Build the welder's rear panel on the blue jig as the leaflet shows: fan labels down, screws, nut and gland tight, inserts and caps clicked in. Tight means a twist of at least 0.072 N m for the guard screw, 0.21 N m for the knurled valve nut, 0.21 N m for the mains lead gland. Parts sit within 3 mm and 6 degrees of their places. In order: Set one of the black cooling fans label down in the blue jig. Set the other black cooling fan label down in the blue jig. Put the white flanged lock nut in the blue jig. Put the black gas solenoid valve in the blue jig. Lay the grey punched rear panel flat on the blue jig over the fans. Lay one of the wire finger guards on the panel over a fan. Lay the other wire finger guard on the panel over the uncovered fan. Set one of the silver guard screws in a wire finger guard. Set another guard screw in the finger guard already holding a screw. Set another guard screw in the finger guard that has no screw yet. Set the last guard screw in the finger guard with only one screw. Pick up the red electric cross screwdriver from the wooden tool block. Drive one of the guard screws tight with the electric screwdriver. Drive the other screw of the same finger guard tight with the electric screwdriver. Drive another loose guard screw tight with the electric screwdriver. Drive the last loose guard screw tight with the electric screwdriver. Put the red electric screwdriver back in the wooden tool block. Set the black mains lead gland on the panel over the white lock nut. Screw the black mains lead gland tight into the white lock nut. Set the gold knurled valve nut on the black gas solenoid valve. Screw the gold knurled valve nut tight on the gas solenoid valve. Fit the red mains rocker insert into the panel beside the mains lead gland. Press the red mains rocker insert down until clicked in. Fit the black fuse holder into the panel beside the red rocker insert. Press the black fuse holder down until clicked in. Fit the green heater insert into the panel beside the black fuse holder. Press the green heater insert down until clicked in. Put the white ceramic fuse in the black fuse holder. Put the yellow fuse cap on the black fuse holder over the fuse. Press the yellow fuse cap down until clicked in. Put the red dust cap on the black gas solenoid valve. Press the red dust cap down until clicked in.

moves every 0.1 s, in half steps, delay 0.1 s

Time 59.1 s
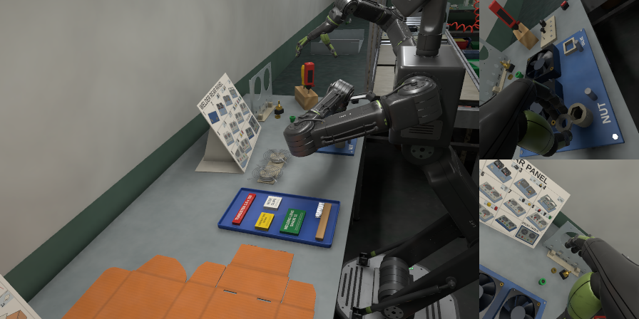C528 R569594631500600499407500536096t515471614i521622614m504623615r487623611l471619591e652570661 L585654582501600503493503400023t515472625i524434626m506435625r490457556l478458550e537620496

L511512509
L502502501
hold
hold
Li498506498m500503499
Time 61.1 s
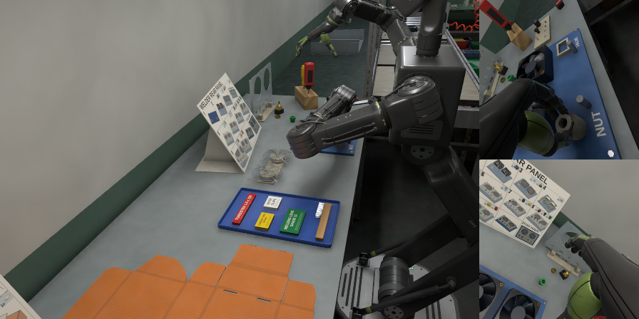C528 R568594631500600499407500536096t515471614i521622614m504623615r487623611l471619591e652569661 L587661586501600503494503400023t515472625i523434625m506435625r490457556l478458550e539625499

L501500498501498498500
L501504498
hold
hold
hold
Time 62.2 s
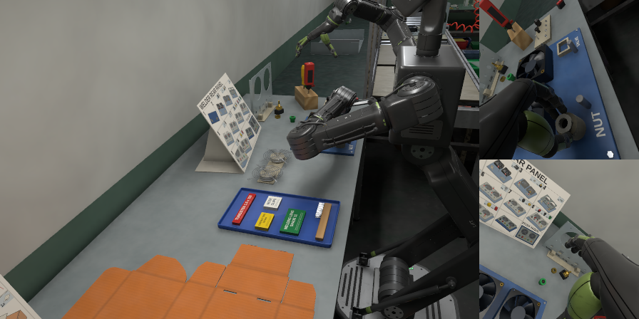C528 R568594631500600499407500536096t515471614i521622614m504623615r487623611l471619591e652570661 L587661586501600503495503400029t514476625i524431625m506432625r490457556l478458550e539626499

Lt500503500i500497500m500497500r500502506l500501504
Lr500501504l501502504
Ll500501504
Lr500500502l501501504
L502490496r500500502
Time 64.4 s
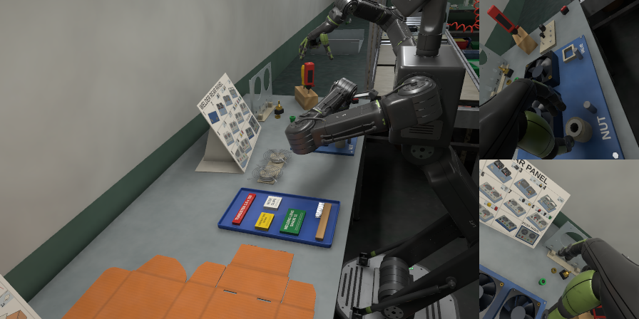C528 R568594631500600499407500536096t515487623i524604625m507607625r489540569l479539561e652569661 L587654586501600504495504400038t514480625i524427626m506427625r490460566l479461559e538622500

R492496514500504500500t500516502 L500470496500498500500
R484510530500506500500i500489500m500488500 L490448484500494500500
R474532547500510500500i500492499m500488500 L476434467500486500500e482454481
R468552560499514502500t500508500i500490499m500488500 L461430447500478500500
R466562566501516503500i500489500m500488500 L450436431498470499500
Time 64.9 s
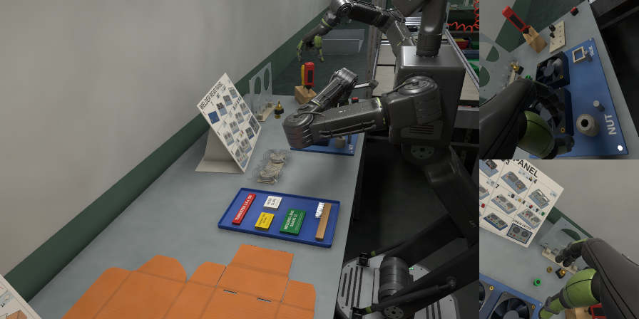C528 R564599640500600499409501542068t515505627i524588625m507589625r490540566l478539560e652571662 L584643581501600504502504400038t514480625i524427626m506427625r490460566l479461559e536616498

R464564565501516503500t500500498i500489500m500489500 L444446421498466499500
R464566565501516503500t500507499i500495500m500495500 L442450421498466499500
R465566567501516503500t500505500i500499500m500499500e488512503 L440452420498466499500
R466564566501516503500i500498500m500498500r500500499l500501499 L442452421498466499500
R465566567501518503500t500503500i500498500r500501500l501500500 L440452420497466501500
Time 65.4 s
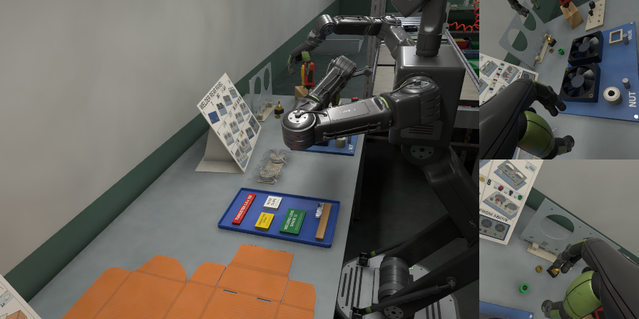C528 R554617658499600499417500555049t515513624i524578625m507578625r490540566l478539560e649577664 L568629561501600504532503405038t514480625i524427626m506427625r490460566l479461559e533606479

R464566565500516500500t500504500 L440452420497466501500
R463566567499516502500t500501500 L440452420498464499500
R463566567501516503500t500507499i500496499m500496499r500500499l500500499 L440452420498464499500
R464566565501516503500t500501500i500500501m499500500r500499500l500501500 L441452422498466499500
R463566567501516503500t500507499i500497500m500497499r500500499l500500499e445508495 L440450420498466499500
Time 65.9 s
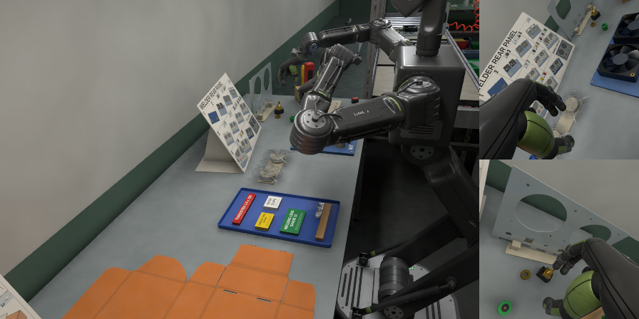C528 R545636677499600499426500567040t515518624i524574625m506574625r490540566l479539559e641580664 L552617540500600503561502421038t514480625i524427626m506427625r490460566l479461559e536598456

R465564563501516503500t500499500i500502500m500502500r500500501l500500501 L442452421498466499500
R467562558501516503500 L440452420500466500500
R474554543501512503500i500502500m500502501 L442454421500466500500
R484540526 L442452421498466499500
R493524510502504501500r500500499 L443454423498466499500
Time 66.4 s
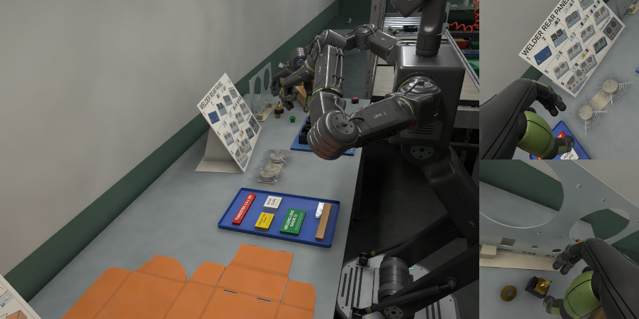C528 R537653693498600500435499576042t515519624i524575625m506575625r490540567l479539560e628585662 L535604519500600502583501444038t514480625i524427626m506427625r490460566l479461559e546593438

L446454427498468499500
L454462437497472501500
R501496498 L466472454499480502500
L482484472500488500500
L494492489
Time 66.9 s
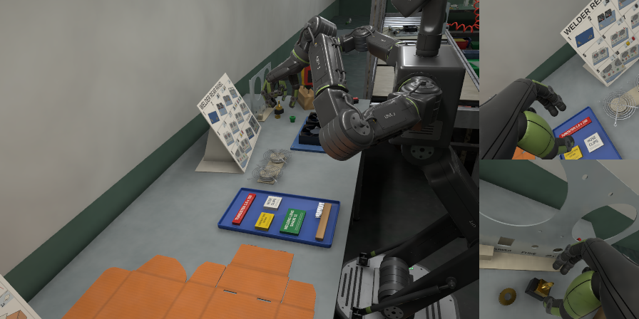C528 R536655694498600501436498577042t515518624i524575625m506575625r490540566l479539560e625586662 L523595503501600502594500465038t514480625i524427626m506427625r490460566l479461559e551590431

hold
hold
hold
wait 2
R502494496
hold
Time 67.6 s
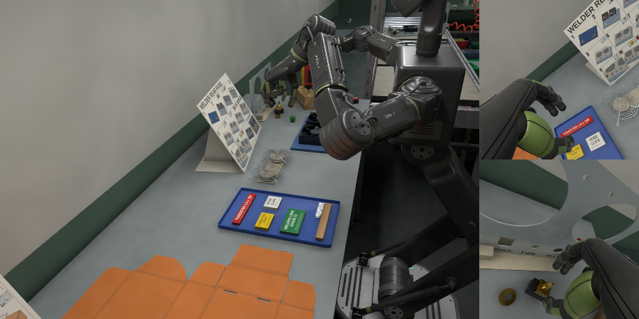C528 R536655694498600501436498577042t515518624i524575625m506575625r490540566l479539560e625586662 L522594503501600501594500466038t514480625i524427626m506427625r490460566l479461559e551590431

hold
hold
R503514503
R501530507502498501500
R502542505
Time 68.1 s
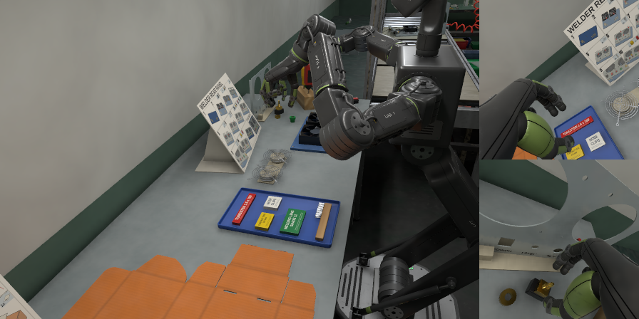C528 R536656694498600501436498577042t515518624i524575625m506575625r490540566l479539560e625586662 L523594503501600501594500466038t514480625i524427626m506427625r490460566l479461559e551590431

R502544501
R501542498
R501532498 L503498499
R501518498
hold
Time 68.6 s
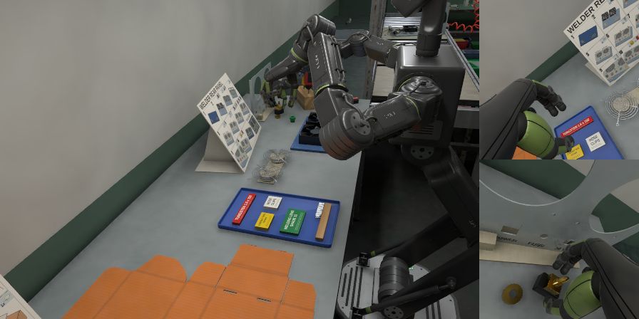C528 R536667695498600501435498576042t515518624i524575625m506575625r490540566l479539560e623591662 L522594503501600501594500466038t514480625i524427626m506427625r490460566l479461559e551590431

hold
hold
R503494499502500501500
hold
R503496499502502501500
hold
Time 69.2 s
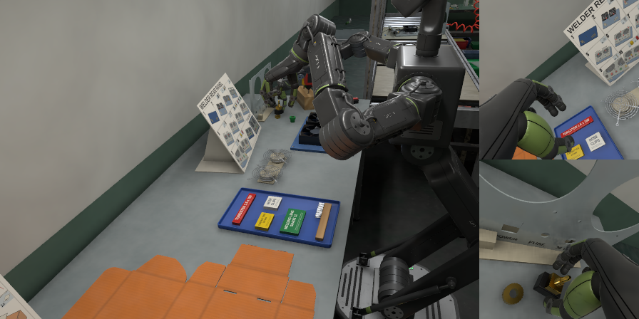C528 R536668695498600502435497576042t515518624i524575625m506575625r490540566l479539560e623592662 L523594503501600501594500466038t514480625i524427626m506427625r490460566l479461559e551590431

hold
R503496499t500505500i500495500m500495500
hold
Ri500495500m500495500
Rt500503500i500495500m500495500
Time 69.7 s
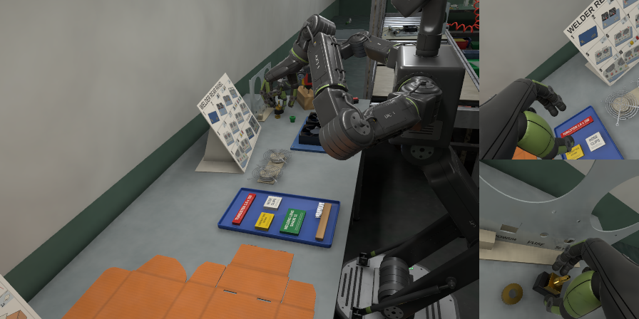C528 R536667695497600503436496577035t515522624i524572625m506572625r490540566l479539560e623592662 L523594503501600501594500466038t514480625i524427626m506427625r490460566l479461559e551590431

Rt500503500i500495500m500495500
Rt500503500i500495500m500495500
Rt500504500i500495500m500495500
Rt500504500i500495500m500495500
Rt500504500i500495500m500494500
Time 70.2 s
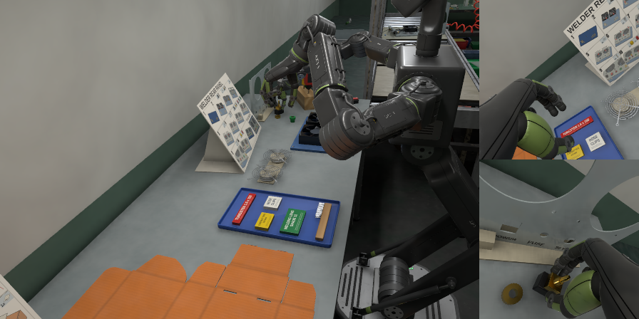C528 R536667695497600503436496577024t515526624i524565625m506565626r490540566l479539560e623592662 L523594503501600501594500466038t514480625i524427626m506427625r490460566l479461559e551590431

Rt500505499i499497499m500497499l500500499
Rt501519494i498492497m499492496r500500498l500500498
Rt503531487i498486494m499486492r500500497l501500497
Rt504534486i498484494m499485492
Ri498483493m499483492r500500497l501501497
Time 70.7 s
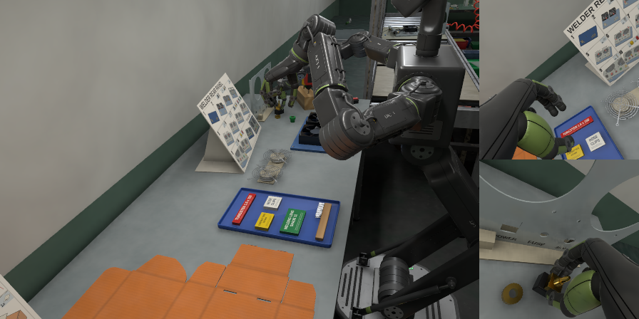C528 R536668695498600503436496577018t515529624i524562625m506562625r490540564l479539558e623592662 L523594503501600501594500466038t514480625i524427626m506427625r490460566l479461559e551590431

Rr500500497
Rl500500498
Rt503533486i497483494r500500497l500500498
R501494498
R501480498r500501497l500501498
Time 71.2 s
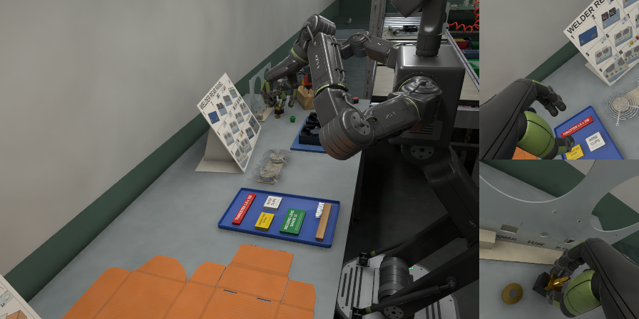C528 R536668695498600503436496577018t515529624i523562625m504561625r491540560l479540554e623592662 L523594503501600501594500466038t514480625i524427626m506427625r490460566l479461559e551590431

R503462499
R503454499
R503458499r499501499l500501498
R501472498
R501488498
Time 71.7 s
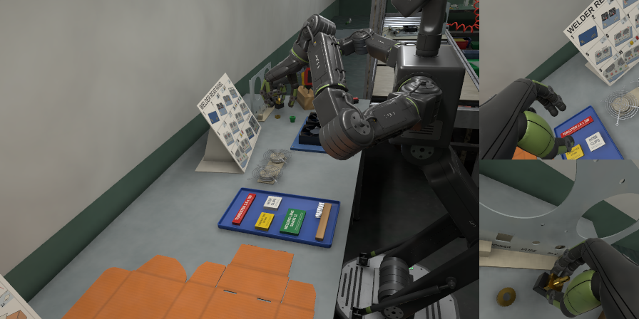C528 R536659695497600503436496577018t515529624i523562625m504561625r490541557l478541552e625589662 L523594503501600501594500466038t514480625i524427626m506427625r490460566l479461559e551590431

Rr500501499
hold
R502496495500498500500
R506488481500496500500
R512480464500494500500
R518474438500488500500
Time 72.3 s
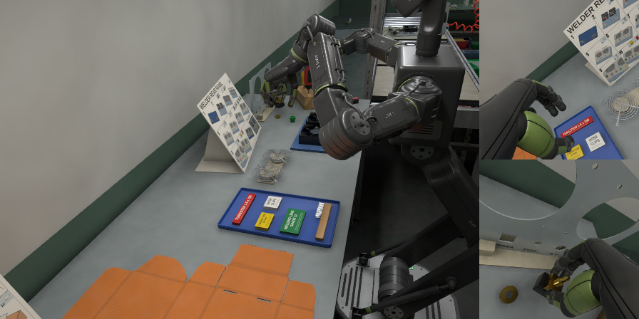C528 R537658693498600503434496575018t515529624i523562625m504561625r490542556l478541551e626588662 L522594503501600501594500466038t514480625i524427626m506427625r490460566l479461559e551590431

R523472416500482500500
R525472402499480502500
R528472396497478501500t502533486r500501500
R529472394498478499500
R527470393498478499500e515490500
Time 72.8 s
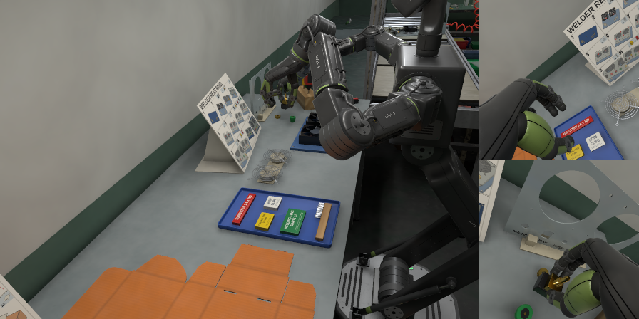C528 R542651669496600502423496563018t515529624i523562625m504561625r490543556l478541551e636587664 L523594503501600501594500466038t514480625i524427626m506427625r490460566l479461559e551590431

R527474393498480499500e509488500
R529474394498480499500e507486499
R529472394498478499500 Le503494497
R528474396498478499500
R526472400498480499500
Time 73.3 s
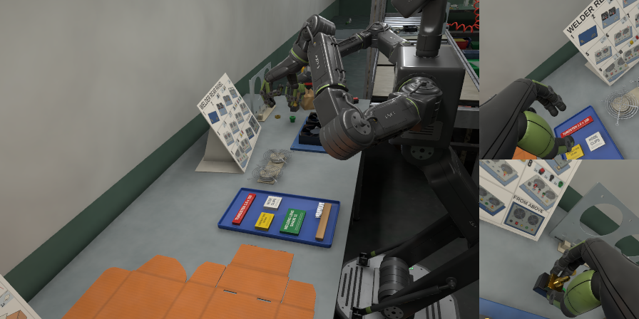C528 R549644641496600500412496547018t515529624i523562625m504561625r490543556l478541551e640584664 L523594503501600501594500466038t514480625i524427626m506427625r490460566l479461559e551590431

R525476408498480499500
R519482430498484499500
R514488451498490499500
R509492476
hold
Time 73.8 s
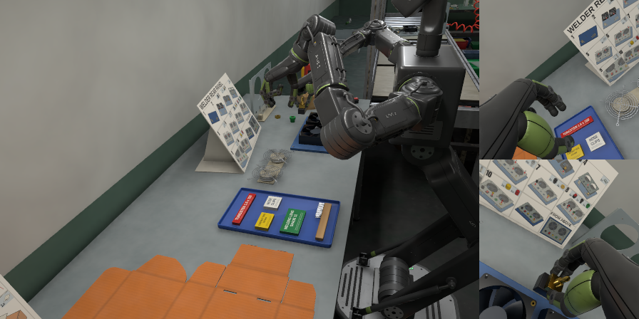C528 R553640621496600499406497535018t515529624i523562625m504561625r490543556l478541551e636581664 L522594503501600501594500466038t514480625i524427626m506427625r490460566l479461559e552589431

hold
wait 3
R500500500
hold
R502498501
hold
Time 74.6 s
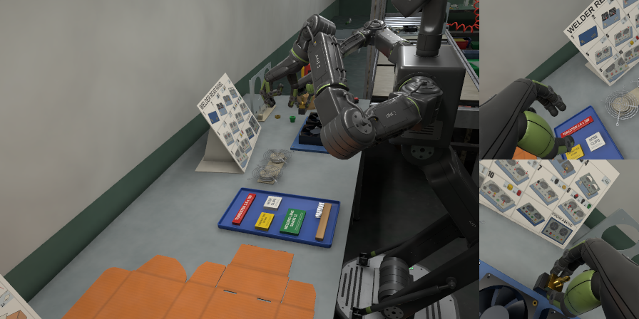C528 R553640621496600498406497535018t515529624i523562625m504561625r490543556l478541551e635581663 L522594503501600501594500466038t514480625i524427626m506427625r490460566l479461559e552589431

Rt501533486i498482493m501484493
hold
B495495500
B485487501
Rt505533486i497484493m499483491 L508496502499500502500 B475478501
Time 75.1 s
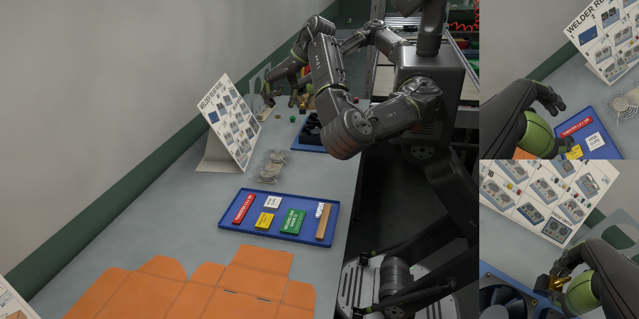C528 R554640622497600499406498535017t511529624i524560625m506563626r490543556l478541551e637581664 L523595503501600502594499466038t514480625i524427626m506427625r490460566l479461559e553589431

B466470501
L515492507 B459463501
Rt507533486 B455459502
B453458502
B454459502
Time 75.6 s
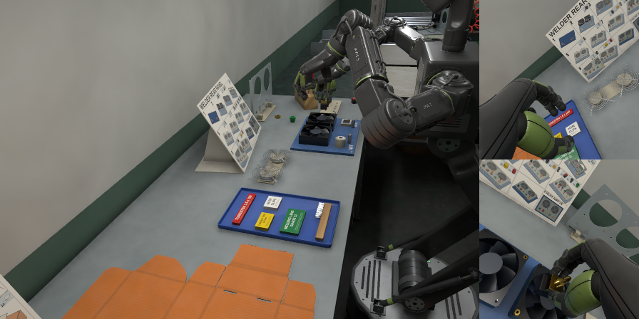C528 R580640632496600498406497534017t512529624i524560625m506562625r490543556l478541551e660581673 L550594513500600501594500467038t514480625i524427626m506427625r490460566l479461559e576589440

B458462502
B464467501
B471474501
B481482501
B491491501
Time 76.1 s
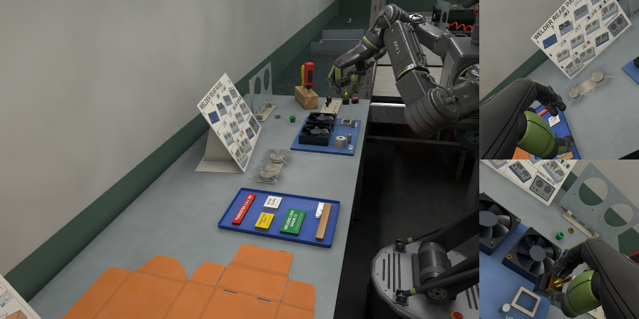C528 R604640642496600498406497534017t513529624i524561625m506562625r490543556l478541551e684581684 L575594523500600501594500467038t514480625i524427626m506427625r490460566l479461559e603589450

Rt507533486
hold
hold
hold
hold
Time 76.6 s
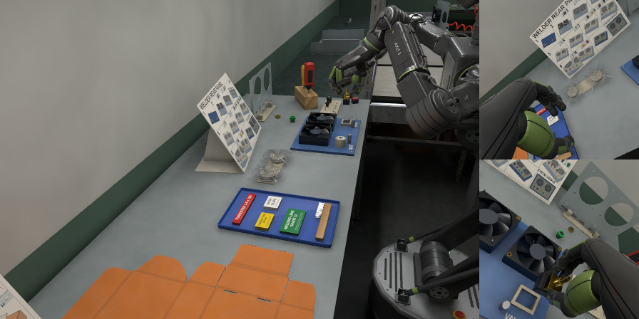C528 R604640642497600498406497533018t514529624i524561625m506562625r490543556l478541551e686581685 L574595523501600501595500467038t514480625i524427626m506427625r490460566l479461559e606589451

hold
hold
hold
R501512498
R503526499 L503498499
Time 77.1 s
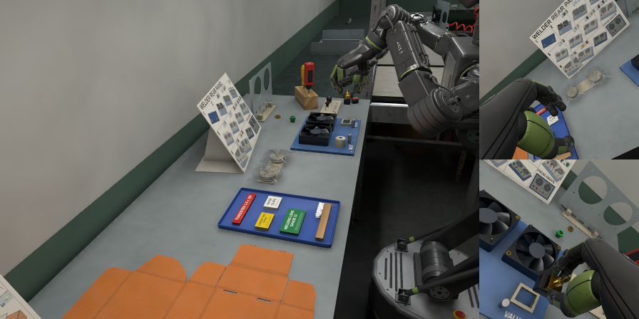C528 R605640642496600498406497534018t515529624i524561625m506562625r490543556l478541551e687581685 L575594523500600501594500467038t514480625i524427626m506427625r490460566l479461559e606589451

R503540497
R503548497
R503552497498500499500
R503550497
R503542497
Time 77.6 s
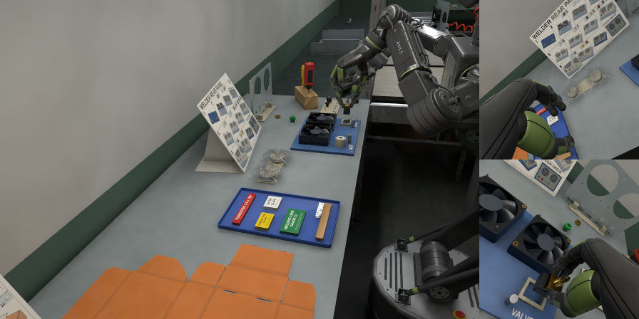C528 R605653642497600498406498533018t515529624i524561625m506562625r490543556l478541551e684586686 L576594523500600501594500467038t514480625i524427626m506427625r490460566l479461559e606589451

R503530499e490510498
R503514499e496500500
hold
hold
hold
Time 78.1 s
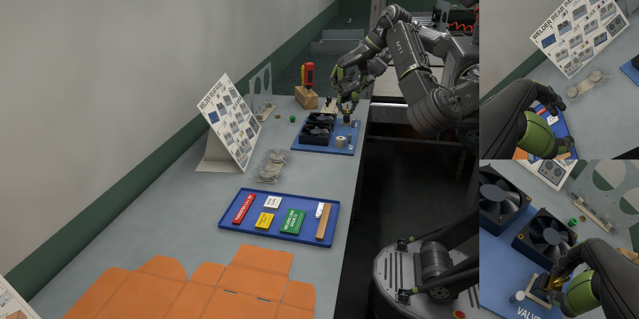C528 R605659642497600498406498533018t515529624i524561625m506562625r490543556l478541551e683588686 L576594523500600501594500467038t514480625i524427626m506427625r490460566l479461559e606589451

R505502498506500505500
R507504494515500511500
R508506493517500512500
R507506494515500511500
R505506498
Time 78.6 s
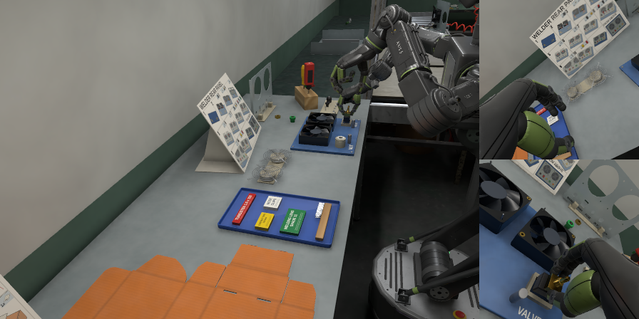C528 R606660642490599508406488533018t515529624i524561625m506562625r490543556l478541551e681590685 L576594523500600501594500467038t514480625i524427626m506427625r490460566l479461559e606589451

R503506497
Rt506534486i497482493m500484493
R503500499
R503498497
R504498495
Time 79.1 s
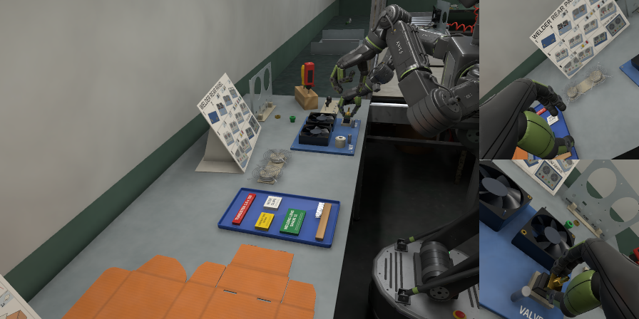C528 R606662641489599510407486533018t516528624i524561625m507561625r490543556l478541551e680591685 L576594523500600501594500467038t514480625i524427626m506427625r490460566l479461559e606589451

R502498496498500499500
R501500498496500498500
R500500500495500498500
R500500500494500495500
R500500500492500494500
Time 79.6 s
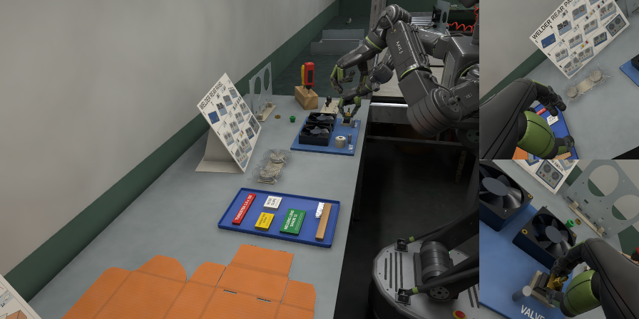C528 R606662641490599507406488533018t516528624i524561625m507561625r490543556l478541551e680591685 L576594523500600501594500467038t514480625i524427626m506427625r490460566l479461559e606589451

R499500502492500494500
R499502502491500496500
R499502502493500497500
R499500502494498495500
R499498502494498495500
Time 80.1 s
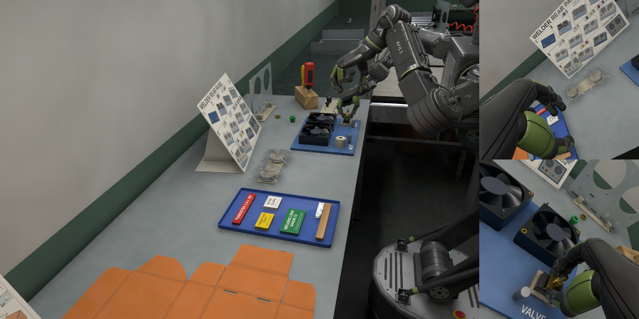C528 R606663642495600500406495534018t516528624i524561625m507561625r490543556l478541551e682591686 L576594523500600501594500467038t514480625i524427626m506427625r490460566l479461559e606589451

R500498500
hold
hold
R501502498t504534485m498486493
R500504500
R500506500
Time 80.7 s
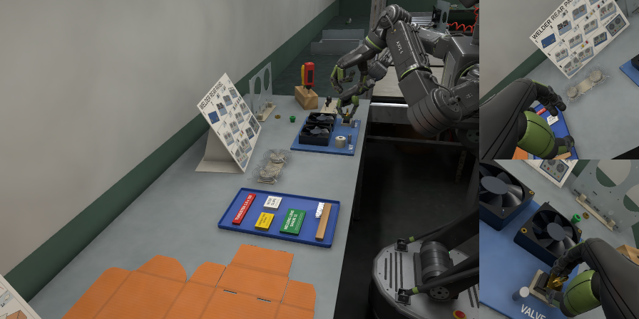C528 R606664642497600498406498533018t516528624i524561625m507561625r490543556l478541551e682591686 L576594523500600501594500467038t514480625i524427626m506427625r490460566l479461559e606589451

R502506501
R502504501
hold
hold
hold
Rt502526491i498486495m500489496
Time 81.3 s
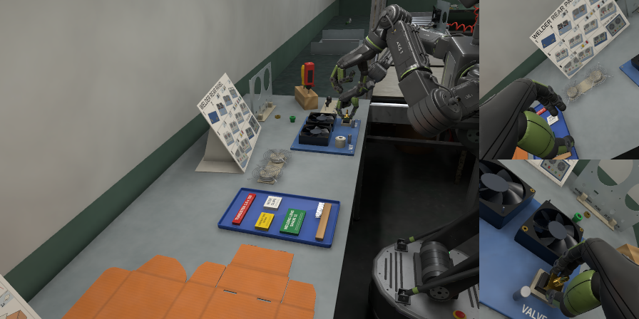C528 R606665642497600498406498533018t516528624i524561625m505561625r490543556l478541551e682591686 L576594523500600501594500467038t514480625i524427626m506427625r490460566l479461559e606589451

Rt501509498i499495499m500496499
Rt500499500i500501500m500501500
Rt500497500i500503500m500503500
R503502499t500496500i500505500m500505500
Rt500492500i500510500m500511500r500498503l500500503
Rt499495500i500508500m500508500r500497504l500499503
Rt499498500m501505500r500498506l501498506
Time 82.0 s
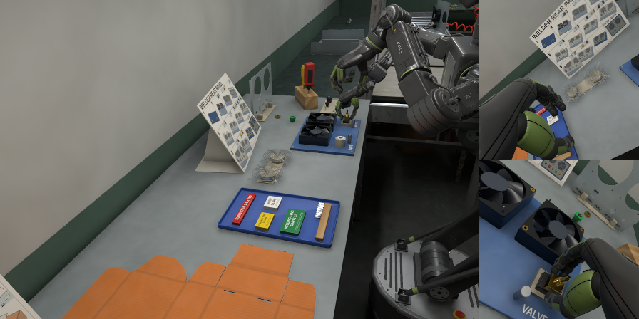C528 R606665642497600498406498533029t516523624i524568626m505568625r490543557l478541551e682592686 L576594523500600501594500467038t514480625i524427626m506427625r490460566l479461559e606589451

Ri500501500r500500504l500499504
Rm501503500r500500503l500500503
Rr500500502l500500502
Rr500500502
R500494500m500503501r500500502
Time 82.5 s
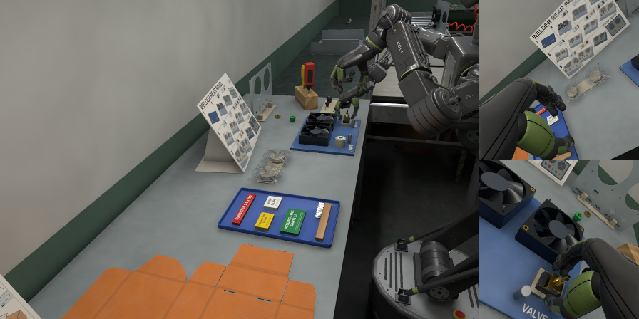C528 R606665642497600498406498533036t515521624i524572626m506571625r490540564l478540558e682592686 L576594523500600501594500467038t514480625i524427626m506427625r490460566l479461559e606589451

R500482500m500504501r500500502l500500501e502484501
R502468501
R503454499m500501500
R503446499m500498500l501499501
R503450499
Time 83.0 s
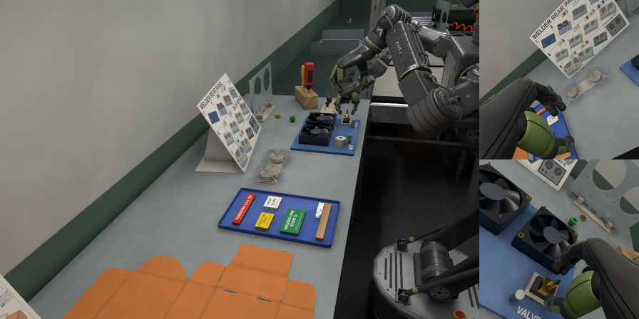C528 R605658642496600498406497533037t515521624i524572626m506574626r490540566l478540559e683588686 L575594523500600501594500467038t514480625i524427626m506427625r490460566l479461559e606589451

R502462501
R502480501
R502492501
hold
hold
R499480502t500501500i500499500m500499500 L497488512503498499500t501498499i500501500
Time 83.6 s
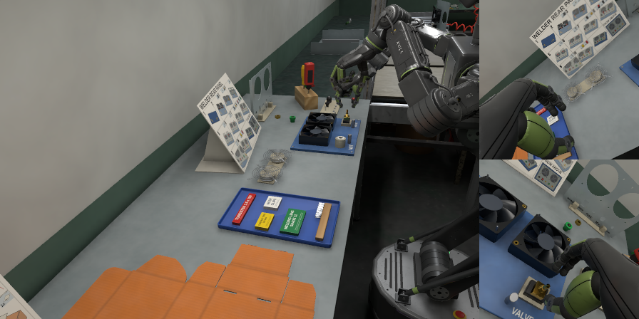C528 R606652642497600498406498533036t515521624i524572626m506572626r490540566l479539560e685586686 L576594523500600501595500467038t514480625i524427626m506427625r490460566l479461559e606589451

R494462508499502502500t501508499i500496499m500496499r500500499l500500499 L491482529504496500500t501493499i500503500m500502500e485482519
R480446528497506503500t500501500i500499500m500499500r499500500e513480500 L480488554510494498500t500497500m500503500e475480535
R465442548492508503500t501510498i500495499m500495498r500500499 L471500577514490498500t500496500m500501500
R450446565489510506500t499498500i500501500m500501500r500500501 L464510593517488497500t500501500m500501500
R441458576487510505500l500500501 L462516597519488498500
